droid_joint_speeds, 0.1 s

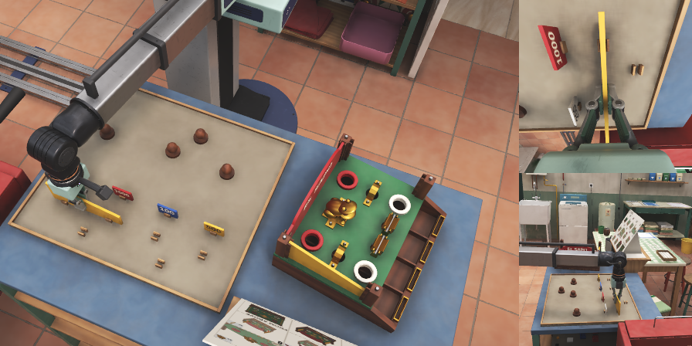R joints 99 91 187 187 0 -91 -99, -83 -825 46, 0 0 -100, -1 -100 0, 5. Torso joints 628. Base. Camera 468 -1203 1147, -16 48 -86, 93 37 4

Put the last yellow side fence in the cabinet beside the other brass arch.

[-0.01, 0.15, -0.005, -0.005, 0.00, -0.14, 0.01, 1.00, 0.000, 0.000, 0.000, 0.00]
